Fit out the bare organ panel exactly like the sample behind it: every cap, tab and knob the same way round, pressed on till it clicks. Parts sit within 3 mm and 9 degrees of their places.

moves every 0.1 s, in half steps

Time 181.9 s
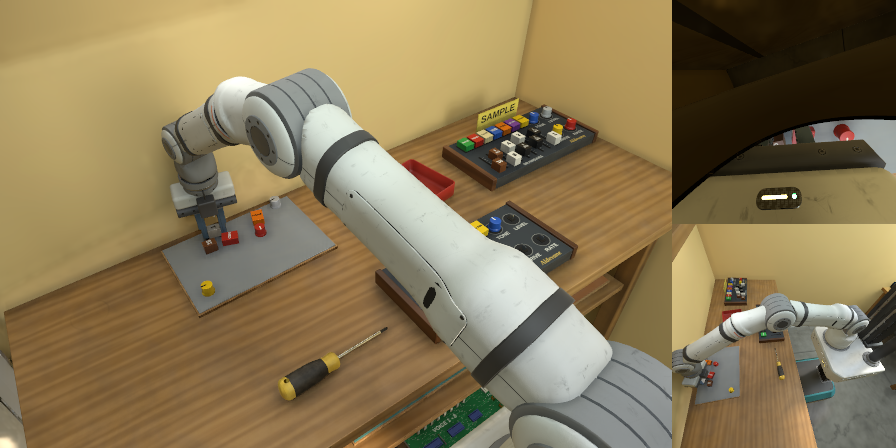C541 R430670438496599509593500536025e488568371

R502472500
R512448497500502500500
R529436492500508500500
R563440486500518500500
R598460478500526500500
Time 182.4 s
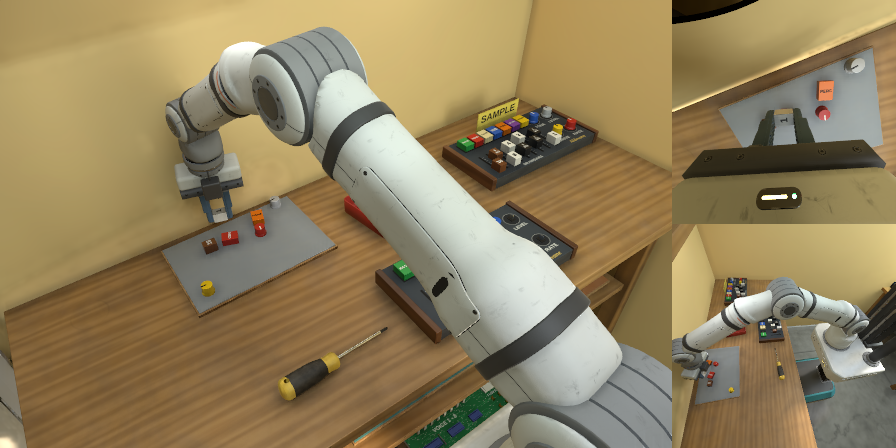C541 R438657436497599510596500529025e492556368

R622482475500532500500
R629494472500534500500
R631500471500536498500
R629500472500536498500
R629500472500536498500
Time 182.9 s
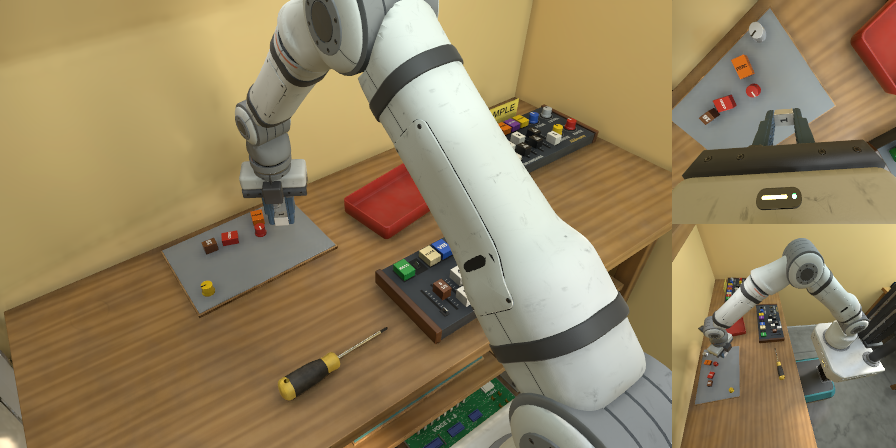C541 R470656429500599511600500499025e508536364

R631500471498536500500
R631500471498536500500
R631500471500534498500
R629502472500534498500
R629500472500536498500
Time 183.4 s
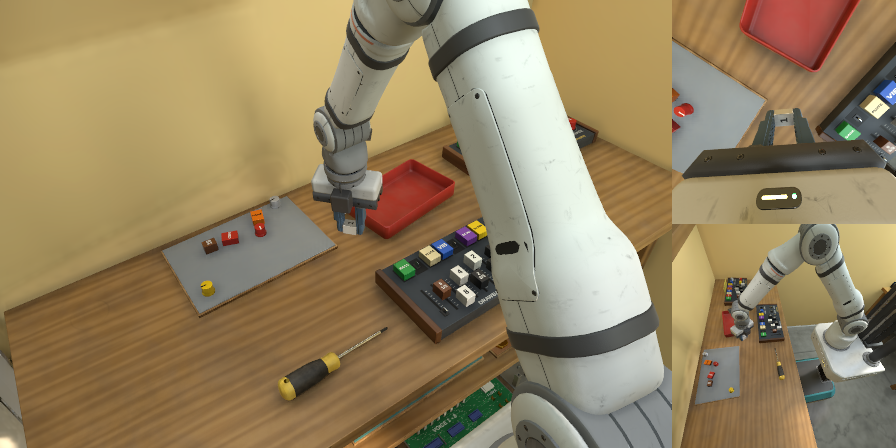C541 R499656423503599510596500472025e523526361

R629500472500536500500
R629500472500536498500
R629500472500534498500
R629500472500534498500
R631500471500536500500
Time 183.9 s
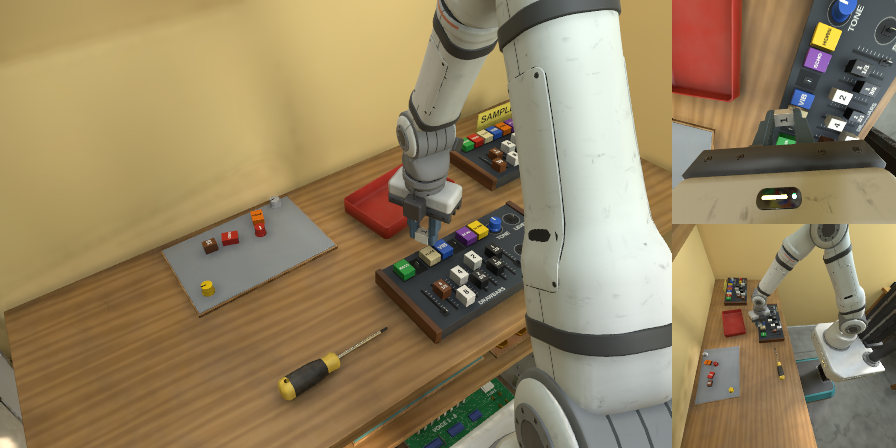C541 R535656415506599508581500442025e539519359

R630500469500536500500
R629500472500536498500
R623500473500534498500
R609498476500530498500
R592500480500524498500
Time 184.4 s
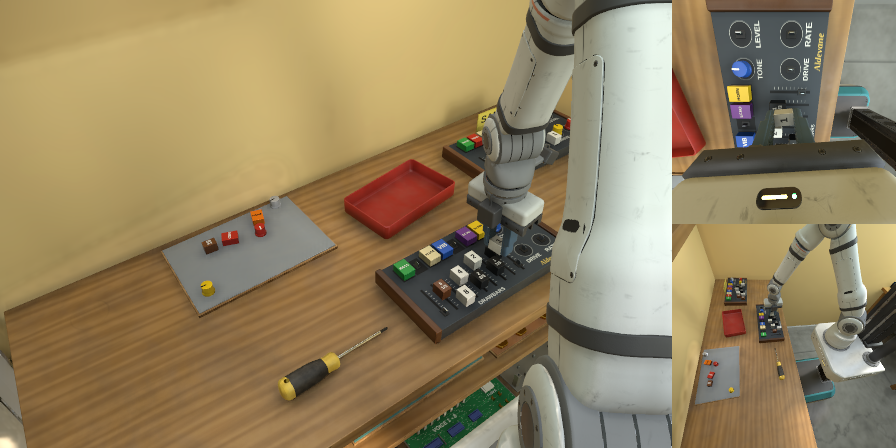C541 R563656408508599507563500422025e555517356

R564500486500518498500
R541500491500512500500
R520498496
hold
R500500502
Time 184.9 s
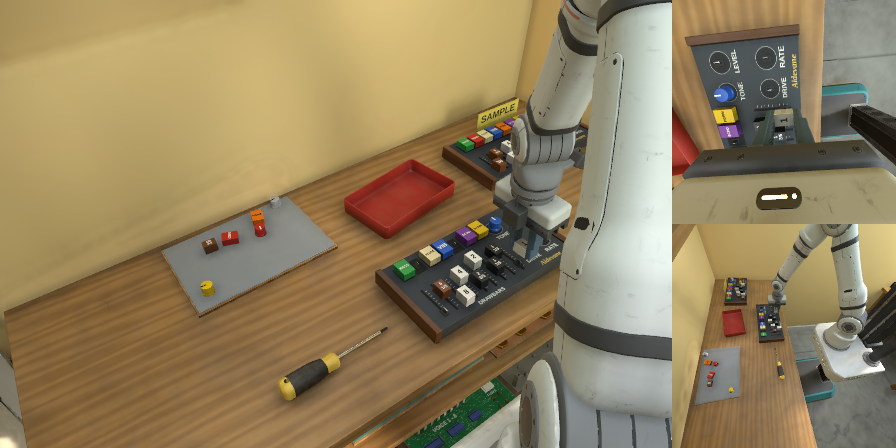C541 R573656406508599506555500417025e560516355

hold
R500500500
hold
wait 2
R500508500
R500516500
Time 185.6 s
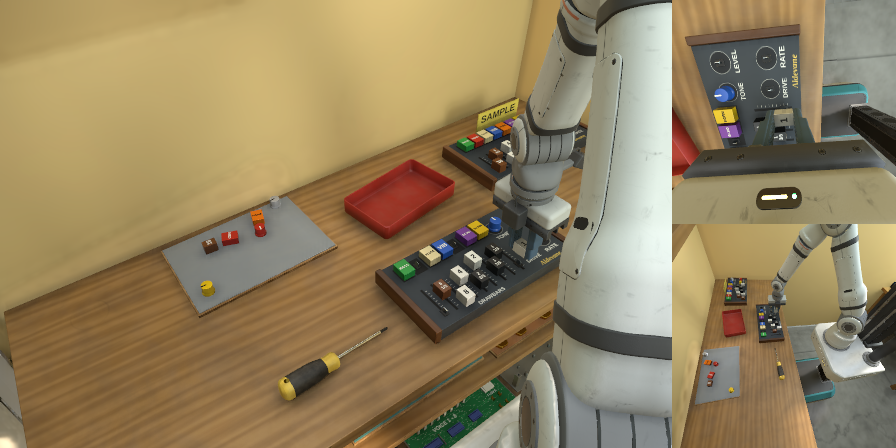C541 R572656406508599506555500417025e560517355

R500522500
R500522500
R500518500
R500516500
R500518500
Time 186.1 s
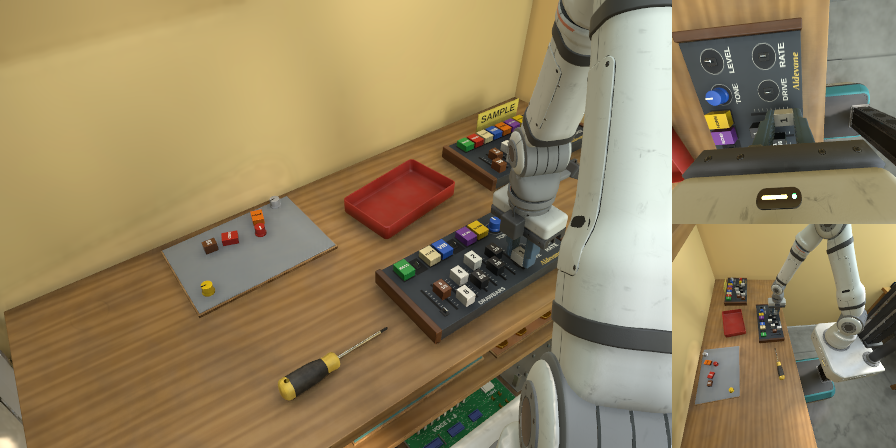C541 R572661406508599506555500417025e561520359

R500522500
R502526500
R502528500
R502532500
hold
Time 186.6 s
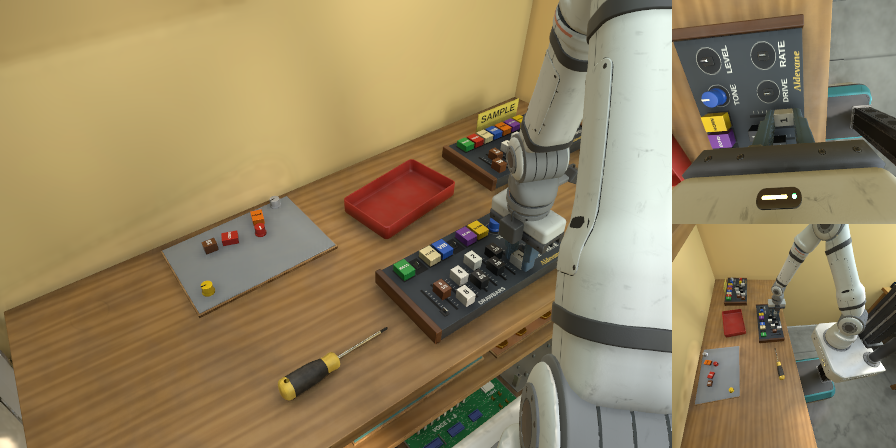C541 R572663406508599506555501417025e561521361

R502520500
R502508500
R502504500
hold
hold
R502504500500500498510
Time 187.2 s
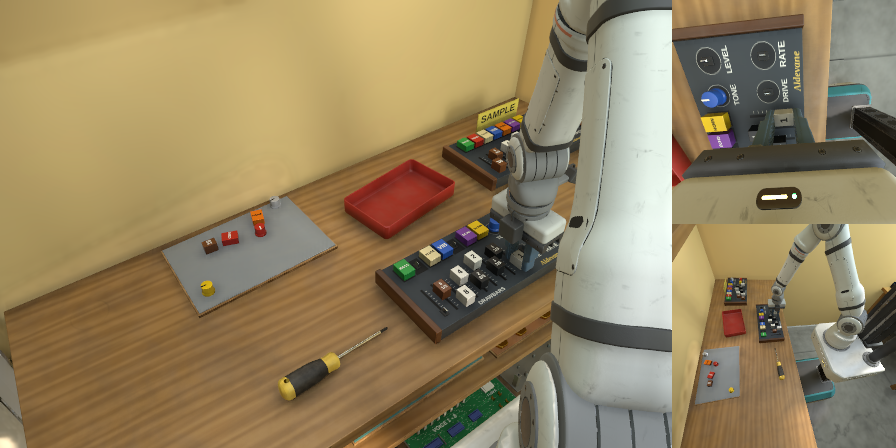C541 R572663406508599506555501417025e561521361

R502504500500500498508
hold
R500502500
hold
hold
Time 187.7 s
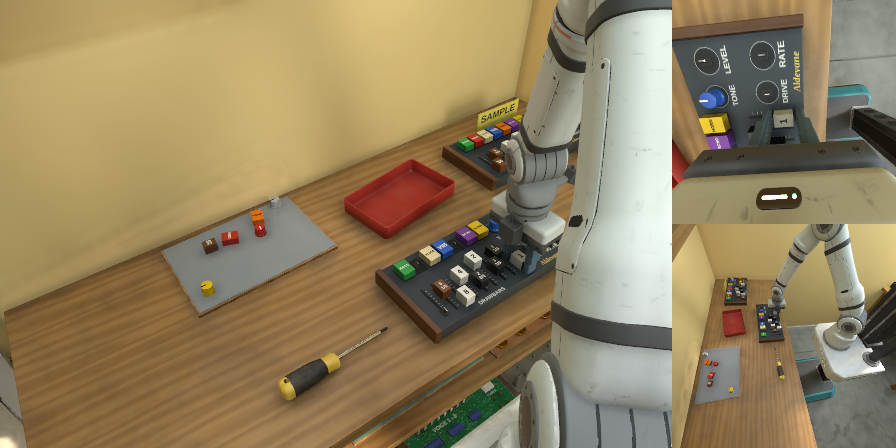C541 R572664406509599506556500417033e561521361

hold
R500488500
R500476500
R500466500
R494466501500498500497
R476476511500490500500
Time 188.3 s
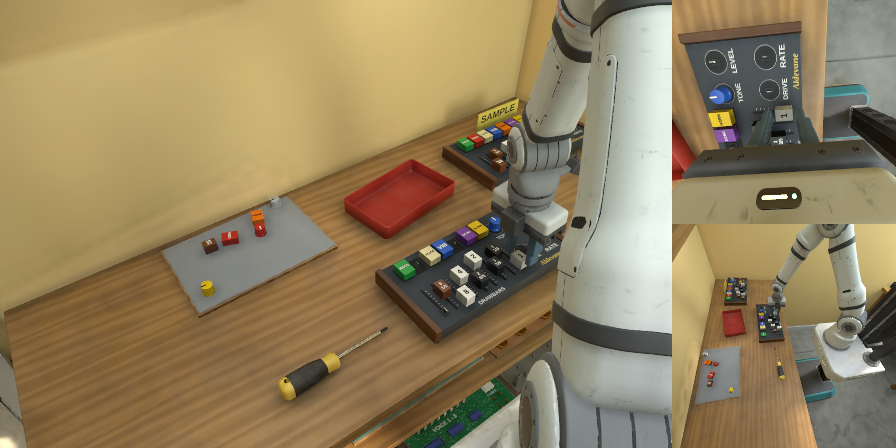C541 R572658406509599506556500417033e560518357

R450490523500480500500
R419498540500466500500
R396500549500458500500
R385500554502452500500
R381500555502452500500
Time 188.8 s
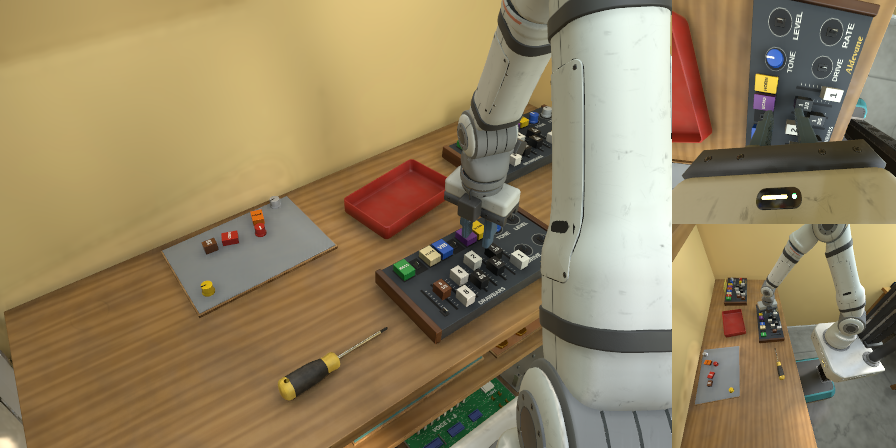C541 R552657416508599509577500436030e550519360

R381500557502450500500
R381498557502452500500
R381500557502452500500
R381500557502452500500
R381500555502450502500
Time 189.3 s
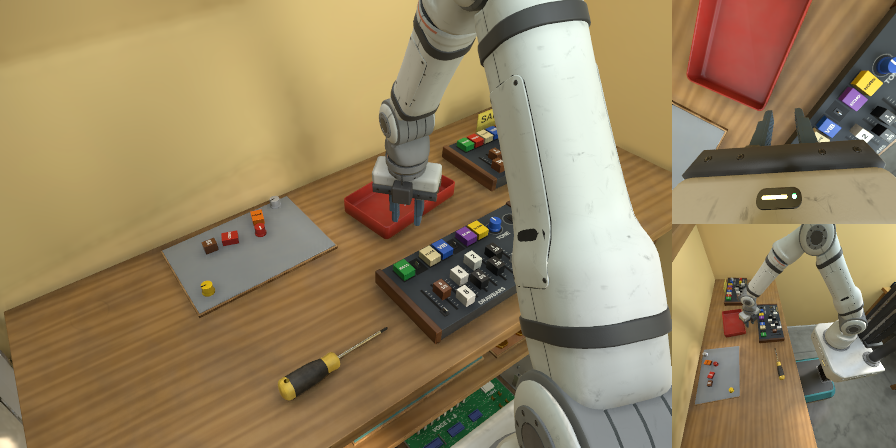C541 R522657430504599512596499474030e535526365

R383498554502452502500
R383498554502452502500
R381498557504452501500
R381500557504452501500
R383502554502452502500
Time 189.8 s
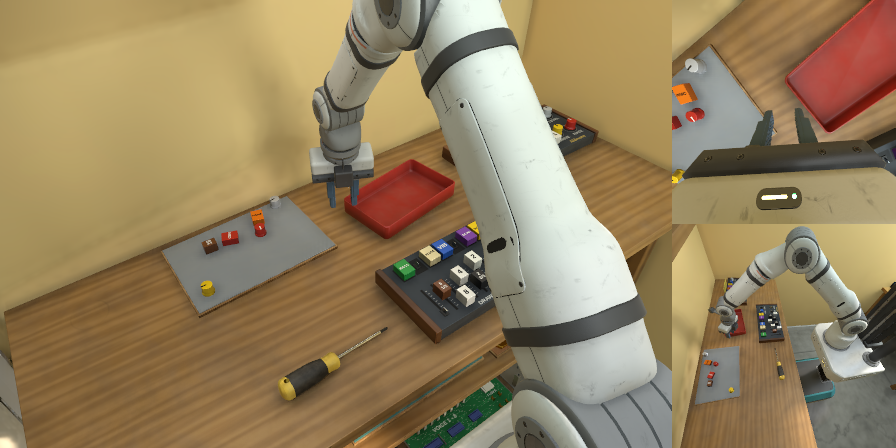C541 R496657443499599515599500511030e521536371

R383510554502452502500
R383518554502452502500
R392522548502456502500
R405522543502462502500
R429516532502470502500
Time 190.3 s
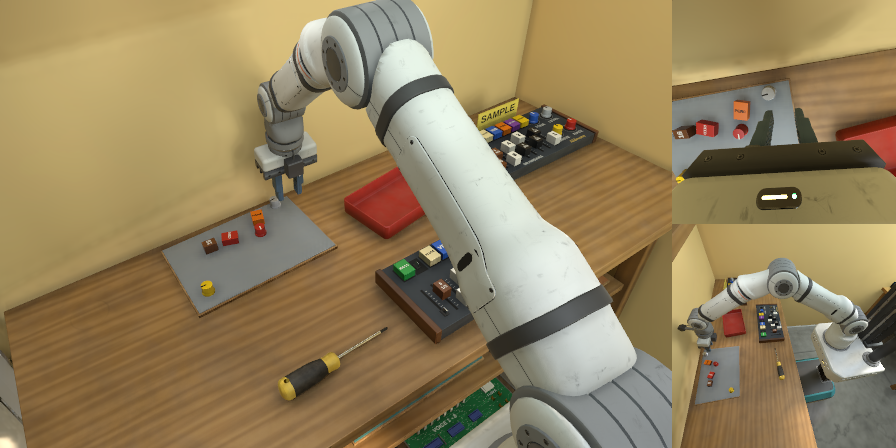C541 R467660456493599514587500549030e509554378

R452512523502480502500
R474504512500488502500
R489502506
hold
hold
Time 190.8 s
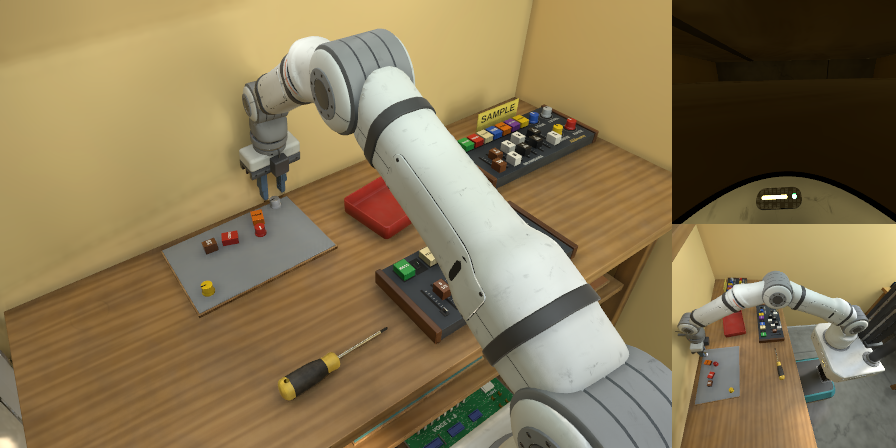C541 R458663460490599513580500560030e506562380

hold
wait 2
R502502498500490500500
R501506496500482500500
R503512497500486500500
R502514500
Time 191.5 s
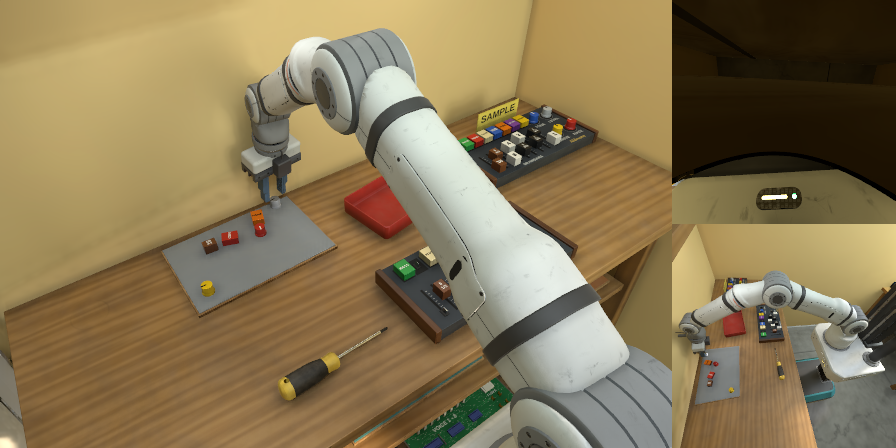C541 R459664460489599512575500566030e506562380

R500520500
R498524500
R500522498
R500516498
hold
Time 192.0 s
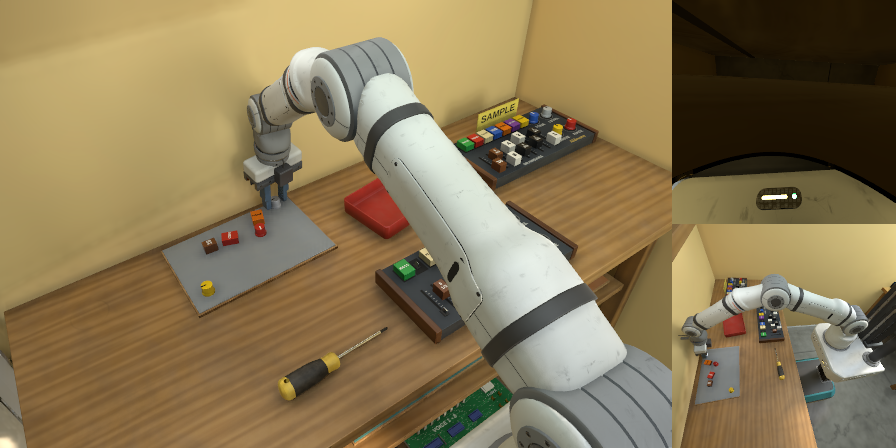C541 R459669460489599512575500567030e506564381

R500502500
hold
R502500500502498500470
hold
R500498500500500500500
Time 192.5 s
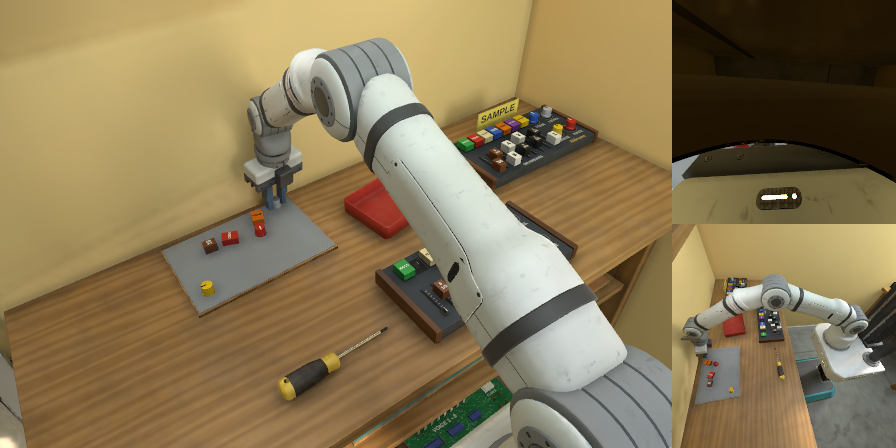C541 R459669460489599513574499567021e505564381

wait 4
R500500500
hold
hold
R500486500
R502470500
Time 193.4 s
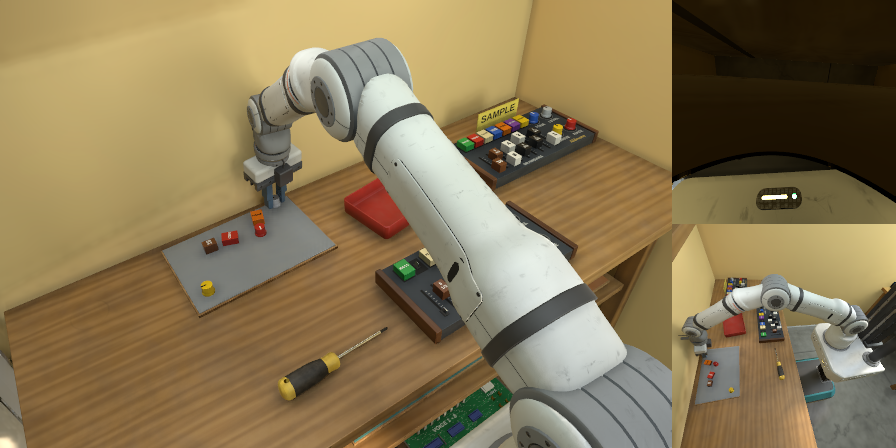C541 R459668460489599513574500567020e506564381

R512448497500504500500
R529436492500512500500
R565442488500526500500
R598462480500540500500
R622484477500550500500
